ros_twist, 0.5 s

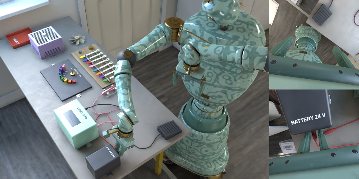R 666 -198 47, 22 -11 -97, -38 -92 1, 22. L 347 -37 266, 0 0 -100, 0 -100 0, 110. Base. Camera 1240 245 1188, -59 -37 -72, -52 85 0

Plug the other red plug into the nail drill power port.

right_twist: {linear: {x: -0.009, y: 0.004, z: 0.016}, angular: {x: 0.00, y: 0.00, z: 0.01}}
right_gripper: {position: 0.027}
left_twist: {linear: {x: 0.000, y: 0.000, z: 0.000}, angular: {x: 0.00, y: 0.00, z: 0.00}}
left_gripper: {position: 0.110}
cmd_vel: {linear: {x: -0.001, y: 0.000}, angular: {z: -0.001}}
